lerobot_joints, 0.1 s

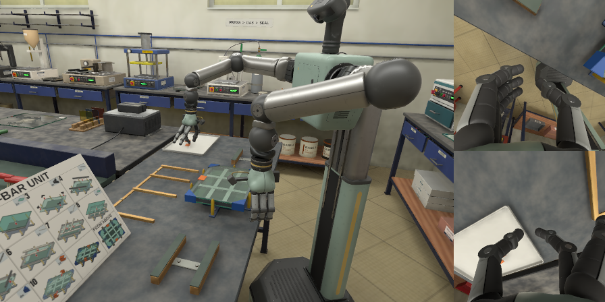R joints 98 50 -115 84 -72 7 80, 569 -381 964, 0 1 -100, 73 69 0, 19, tips 0 -19 145, 23 102 129, 0 17 147, -23 102 129. L joints 118 69 -132 122 -72 0 -131, 406 372 989, -1 1 -100, -1 -100 -1, 20, tips 0 20 145, 23 -18 147, 0 -18 147, -23 -18 147. Torso joints 824. Base. Camera 625 1061 1456, -16 -92 -36, -99 16 3
{"right_j1.pos": 97.8, "right_j2.pos": 50.4, "right_j3.pos": -114.8, "right_j4.pos": 83.5, "right_j5.pos": -71.5, "right_j6.pos": 7.1, "right_j7.pos": 79.7, "right_grip.pos": 15, "right_thumb_x.pos": 0.0, "right_thumb_y.pos": -19.0, "right_thumb_z.pos": 145.1, "right_index_x.pos": 23.0, "right_index_y.pos": 102.5, "right_index_z.pos": 129.1, "right_middle_x.pos": 0.0, "right_middle_y.pos": 17.3, "right_middle_z.pos": 146.5, "right_ring_x.pos": -23.0, "right_ring_y.pos": 102.5, "right_ring_z.pos": 129.3, "left_j1.pos": 118.0, "left_j2.pos": 69.2, "left_j3.pos": -131.9, "left_j4.pos": 122.3, "left_j5.pos": -72.4, "left_j6.pos": 0.0, "left_j7.pos": -131.3, "left_grip.pos": 16, "left_thumb_x.pos": 0.0, "left_thumb_y.pos": 19.8, "left_thumb_z.pos": 145.2, "left_index_x.pos": 23.0, "left_index_y.pos": -18.0, "left_index_z.pos": 146.6, "left_middle_x.pos": 0.0, "left_middle_y.pos": -18.2, "left_middle_z.pos": 146.7, "left_ring_x.pos": -23.0, "left_ring_y.pos": -18.5, "left_ring_z.pos": 146.7, "t1.pos": 824.4, "forward.pos": 0.0, "left.pos": 0.0, "turn_left.pos": 0.0}

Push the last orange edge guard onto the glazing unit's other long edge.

{"right_j1.pos": 95.4, "right_j2.pos": 53.2, "right_j3.pos": -113.3, "right_j4.pos": 74.7, "right_j5.pos": -72.1, "right_j6.pos": 8.2, "right_j7.pos": 87.2, "right_grip.pos": 15, "right_thumb_x.pos": 0.0, "right_thumb_y.pos": -18.2, "right_thumb_z.pos": 145.2, "right_index_x.pos": 23.0, "right_index_y.pos": 102.2, "right_index_z.pos": 129.2, "right_middle_x.pos": 0.0, "right_middle_y.pos": 17.9, "right_middle_z.pos": 146.6, "right_ring_x.pos": -23.0, "right_ring_y.pos": 102.8, "right_ring_z.pos": 129.5, "left_j1.pos": 118.0, "left_j2.pos": 69.2, "left_j3.pos": -131.9, "left_j4.pos": 122.2, "left_j5.pos": -72.4, "left_j6.pos": 0.0, "left_j7.pos": -131.3, "left_grip.pos": 16, "left_thumb_x.pos": 0.0, "left_thumb_y.pos": 19.8, "left_thumb_z.pos": 145.3, "left_index_x.pos": 23.0, "left_index_y.pos": -18.3, "left_index_z.pos": 146.7, "left_middle_x.pos": 0.0, "left_middle_y.pos": -18.6, "left_middle_z.pos": 146.8, "left_ring_x.pos": -23.0, "left_ring_y.pos": -18.3, "left_ring_z.pos": 146.8, "t1.pos": 824.3, "forward.pos": 0.0, "left.pos": 0.0, "turn_left.pos": 0.0}
